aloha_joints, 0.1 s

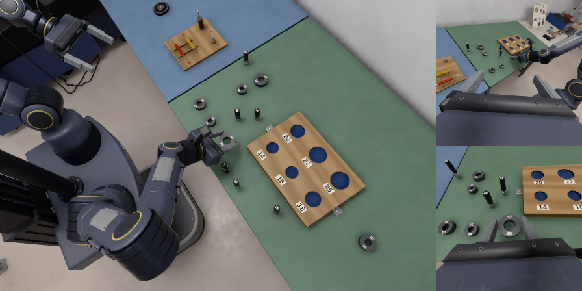R joints 33 34 44 134 40 -44 114, 485 -169 68, 76 8 -65, 10 -100 0, 52. L joints -12 -33 -12 129 30 51 123, 307 154 311, 53 -69 -49, -70 -68 22, 110. Torso joints 496. Base. Camera 364 -525 925, 10 38 -92, 83 -53 -13
[-0.204, -0.579, -0.205, 2.256, 0.516, 0.895, 2.146, 1.00, 0.578, 0.596, 0.764, 2.335, 0.706, -0.762, 1.984, 0.47, 0.496, 0.000, 0.000, 0.000]

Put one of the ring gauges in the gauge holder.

[-0.204, -0.579, -0.204, 2.256, 0.516, 0.895, 2.146, 1.00, 0.624, 0.531, 0.733, 2.237, 0.770, -0.653, 1.928, 0.38, 0.496, 0.000, 0.000, 0.000]
